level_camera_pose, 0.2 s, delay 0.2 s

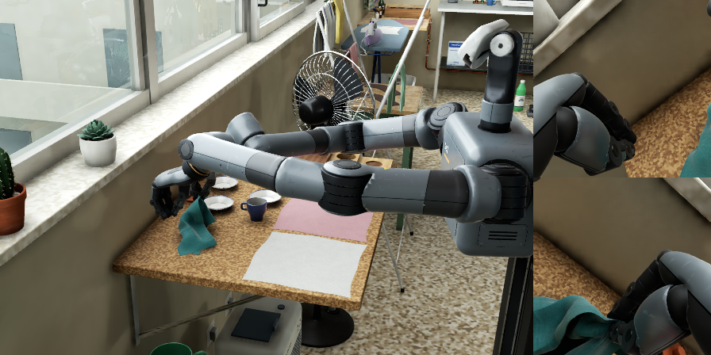R -180 694 1537, -12 99 0, -97 -12 21, 0, tips 15 35 122, 24 49 125, 6 55 125, -13 47 121. L -224 664 1381, -11 99 7, 94 13 -32, 0, tips 17 -41 123, 24 -51 124, 6 -50 124, -13 -52 121. Base. Camera 794, 0 39 92, 100 0 0
R455673634488599500403488521000t500500500i500500500m500500500r500500500 L444666595489599507594513468000t500500500i500500500m500500500r500500500 B500500500

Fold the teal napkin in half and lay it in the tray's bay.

R459679633490599500403490521000t505529488i498480490m500489494 Lt500495498i500503499m500502500
